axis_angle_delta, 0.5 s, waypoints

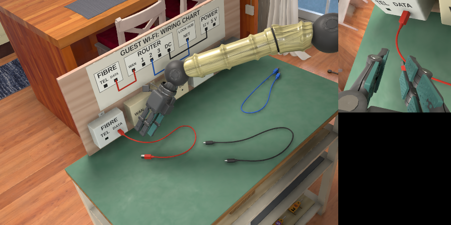R 791 372 117, -1 65 -76, 32 -72 -62, 32. Camera -137 584 970, 73 -24 -64, -42 -90 -13

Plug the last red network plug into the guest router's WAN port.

position: -3.0 -0.1 -0.1; rotation: -0.66 -0.46 0.60 34.1
